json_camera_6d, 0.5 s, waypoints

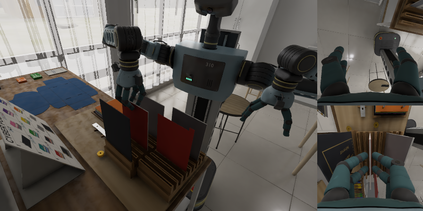R -98 -7 590, -5 84 55, 67 -38 64, 7, tips 18 -12 131, 19 11 131, -19 12 131, -19 -12 130. L 367 58 570, -5 83 55, -85 -32 42, 112, tips 19 66 131, 19 -66 131, -19 -66 131, -19 66 131. Base. Camera 576, 5 -84 -55
{"right": {"position": [-0.098, -0.007, 0.590], "rotation": [-0.742, -0.395, 0.542, 0.669, -0.380, 0.639], "gripper": 0.007, "thumb": [0.018, -0.012, 0.131], "index": [0.019, 0.011, 0.131], "middle": [-0.019, 0.012, 0.131], "ring": [-0.019, -0.012, 0.130]}, "left": {"position": [0.367, 0.058, 0.570], "rotation": [-0.528, 0.444, -0.724, -0.848, -0.325, 0.420], "gripper": 0.112, "thumb": [0.019, 0.066, 0.131], "index": [0.019, -0.066, 0.131], "middle": [-0.019, -0.066, 0.131], "ring": [-0.019, 0.066, 0.131]}, "base": [0.000, 0.000, 0.000]}

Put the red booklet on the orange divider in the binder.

{"right": {"position": [-0.098, -0.006, 0.591], "rotation": [-0.741, -0.394, 0.543, 0.669, -0.381, 0.638], "gripper": 0.001, "thumb": [0.018, -0.008, 0.131], "index": [0.019, 0.006, 0.130], "middle": [-0.019, 0.006, 0.130], "ring": [-0.019, -0.005, 0.130]}, "left": {"position": [0.367, 0.058, 0.570], "rotation": [-0.528, 0.444, -0.724, -0.848, -0.324, 0.420], "gripper": 0.112, "thumb": [0.019, 0.066, 0.131], "index": [0.019, -0.066, 0.131], "middle": [-0.019, -0.066, 0.131], "ring": [-0.019, 0.066, 0.131]}, "base": [0.000, 0.000, 0.000]}
